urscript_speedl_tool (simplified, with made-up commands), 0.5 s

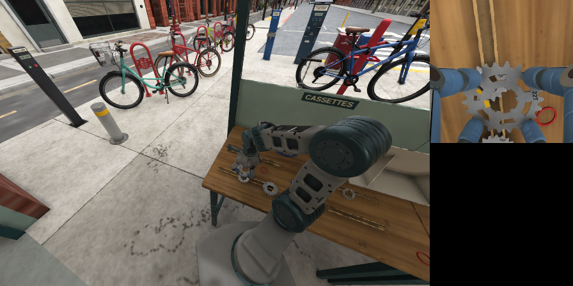R 160 625 438, 6 99 15, 96 -10 28, 69, tips 0 -42 157, 44 0 157, 0 46 158, -44 0 158. Base. Head -12 45. Camera 719, 0 71 71, 100 0 0

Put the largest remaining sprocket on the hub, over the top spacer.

speedl(in_tool([-0.109, 0.217, -0.074, 0.08, -0.11, 0.09]), a=5)
rq_move(169)
set_thumb([0.000, 0.000, 0.000])
set_index([0.000, 0.000, 0.000])
set_middle([0.000, 0.000, 0.000])
set_ring([0.000, 0.000, 0.000])
set_base([0.000, 0.000, 0.000])
set_head([0.00, 0.00])
